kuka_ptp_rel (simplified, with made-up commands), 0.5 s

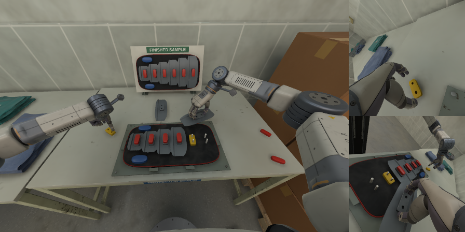R joints 88 37 -92 69 126 -81 -84, 582 -171 101, 1 0 -100, -37 93 0, 55, tips 15 10 124, 24 80 125, 6 80 125, -10 43 56, -22 42 51. L joints 75 53 -83 103 44 -96 103, 578 331 58, 0 0 -100, -58 -81 0, 72, tips 15 -3 124, 24 -90 125, 6 -90 125, -10 -40 66, -22 -39 59. Torso joints 622. Base. Head -4 44. Camera 132 -6 538, 72 -5 -69, -7 -100 0

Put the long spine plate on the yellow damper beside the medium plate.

R: PTP_REL {A1 1.40, A2 -2.30, A3 -1.62, A4 3.59, A5 0.97, A6 -8.31, A7 -12.09}
R: GRIP(40.5)
L: PTP_REL {A1 0.44, A2 0.06, A3 0.23, A4 0.27, A5 0.33, A6 -0.53, A7 -0.19}
SET_torso({t1 -4.5})
